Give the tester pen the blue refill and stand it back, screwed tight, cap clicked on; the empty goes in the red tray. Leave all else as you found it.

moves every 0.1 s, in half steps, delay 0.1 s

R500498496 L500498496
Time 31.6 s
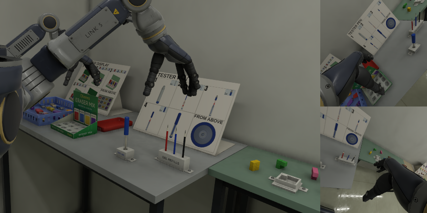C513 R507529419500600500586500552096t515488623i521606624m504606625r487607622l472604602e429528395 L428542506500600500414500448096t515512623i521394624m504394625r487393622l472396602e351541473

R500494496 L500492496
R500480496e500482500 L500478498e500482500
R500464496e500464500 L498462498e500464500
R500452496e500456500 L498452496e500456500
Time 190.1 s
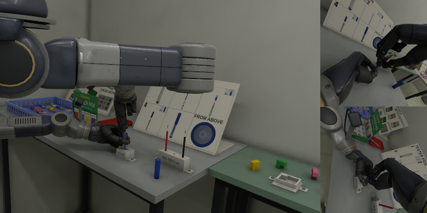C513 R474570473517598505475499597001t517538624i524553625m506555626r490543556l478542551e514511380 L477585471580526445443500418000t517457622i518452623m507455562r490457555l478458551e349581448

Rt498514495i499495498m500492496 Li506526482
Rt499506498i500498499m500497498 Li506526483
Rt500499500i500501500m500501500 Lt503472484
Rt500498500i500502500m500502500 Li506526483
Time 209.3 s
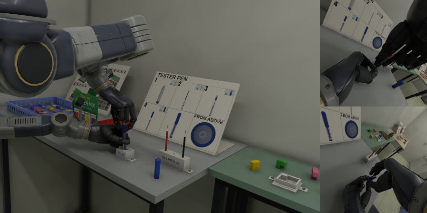C513 R474571473508600501599492492015t515532624i524562625m507562625r490540565l479539557e486495415 L477585471579526445443500418000t518456621i518452622m507455562r490457555l478458551e349581448

R496500500490394501500e560460438
R494500498490394501500
R494498498492392500500l500500501e561472420
R494498500492392500500
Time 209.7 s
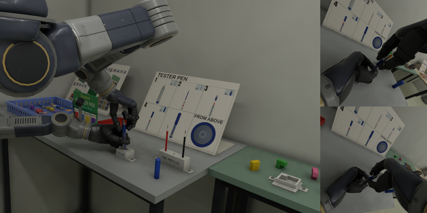C513 R474571473508600500574494567015t515532624i523561625m507562625r490540566l478539559e499488400 L477585471579526445443500418000t518456621i518452622m507455562r490457555l478458551e349581448

R496498500492404498500e546488427
R496498502494420500500e529484444
R494498502494430500500e518484459
R496498504494436500500
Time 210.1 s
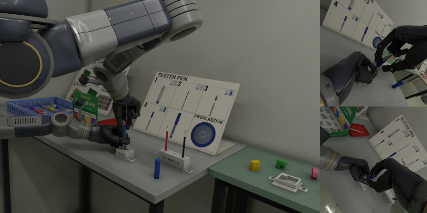C513 R474571472508600500521498598015t515532624i523561625m507562625r490540566l478539560e505485389 L477585471579526445443500418000t518456621i518452622m507455562r490457555l478458551e349581448

R498498504496440500500
R496498504496442500500
R496498504496442500500e535584478
R496498504494438500500e533620484
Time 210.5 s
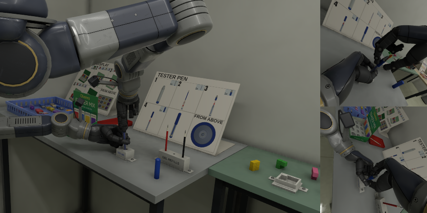C513 R474571473508600501470502595015t515532624i523561625m507562625r490540566l478539560e511494382 L477585471579526445443500418000t518456621i518452622m507455562r490457555l478458551e349581448

R496498502494430498500e520634497
R496500500494424498500e497624518
R496502500492412498500e477592545
R496502502490398499500
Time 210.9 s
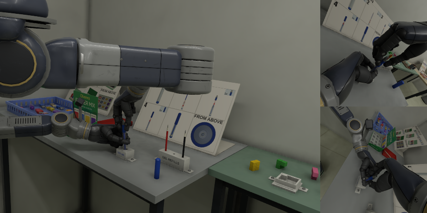C513 R474571473508600500425506566015t515532624i523561625m507562625r490540566l478539560e511519386 L477585471579526445443500418000t518456621i518452622m507455562r490457555l478458551e349581448

R494500504490392499500
R492498504492396498500t500501500i500498500m500497500e436484596
R492496502496432498500t500503500i500497500m500495500
Ri500496500m500495500
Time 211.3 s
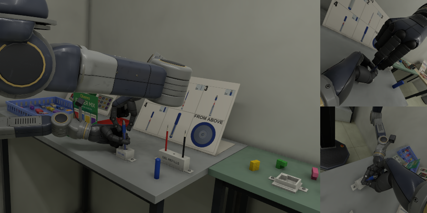C513 R474571473507600501400507497013t515532624i523560625m507560625r490540566l478539560e500519403 L477585471579526445443500418000t518456621i518452622m507455562r490457555l478458551e349581448

R498498500t500503501i500496501m500495500
Rt500503500i500496500m500495500
Rt500504500i500495500m500500499
R496500502500508498500t499500500i500494500
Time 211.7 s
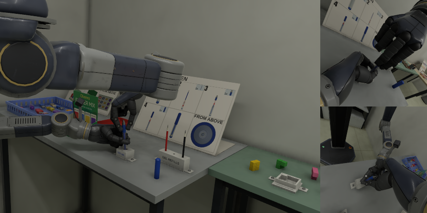C513 R474571473507600501401508493006t515535625i524556626m507556626r490540566l478539560e500519403 L477585471579526445443500418000t518456621i518452622m507455562r490457555l478458551e349581448

R496500500502542498500t500506498i499497499m499495498
R496500500506582500500t501511496i499495497m499491497r500500497l501500497e553510423
R496500500510602499500m499493498
R496498500510604499500t502512496i499495497m500493497r500500497
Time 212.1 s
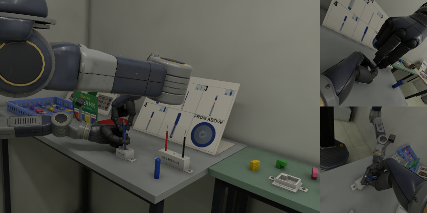C513 R474571473508600500406508534003t515537624i524555625m506556625r490540564l479539558e509520390 L477585471579526445443500418000t518456621i518452622m507455562r490457555l478458551e349581448

R494498500508594502500t502513496i498493498m500492497r500500497l501500498e532480436
R494498500508582502500t502514495i498492497m500491496r500500497l501501498
R494498500508576500500t502515495m499490496r500500497l500500498
R494498500506574500500r500500497l500500498
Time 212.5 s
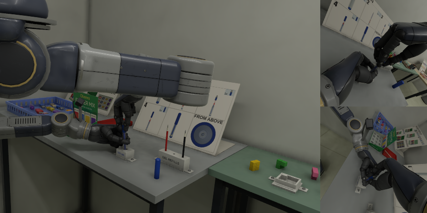C513 R474571473508600501448504585002t515537624i524554625m507556626r490540561l479540555e514514380 L477585471579526445443500418000t518456621i518452622m507455562r490457555l478458551e349581448

R494498500506574500500m499490495l500500498e500476502
R494500500506574500500r500501497l500501498
R494500500506578500500
R492498500506584500500e479494549
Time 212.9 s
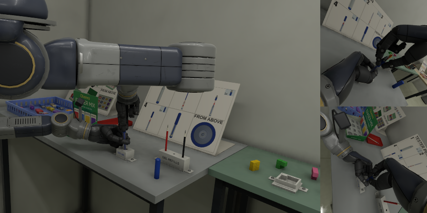C513 R474571473508600501501499600002t516538624i525554625m507556626r490540558l479540553e513510383 L477585471579526445443500418000t518456621i518452622m507455562r490457555l478458551e349581448

R492498500508590500500r499501499l500501499e470500564
R494498502508600500500e457506579
R494498502508606500500
R494498502508608500500t501515494r500502499e435518588
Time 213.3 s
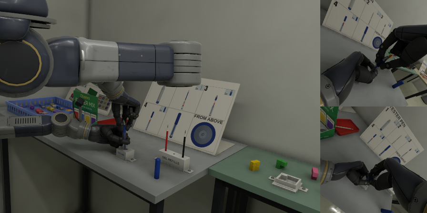C513 R474571473508600501565494576002t516537624i525554625m507555626r490541557l478541551e504512398 L477585471579526445443500418000t518456621i518452622m507455562r490457555l478458551e349581448

R494498502508610500500
R494498502508610500500e424510575
R494500500508608500500e426476567
R494500500508608500500e423458557
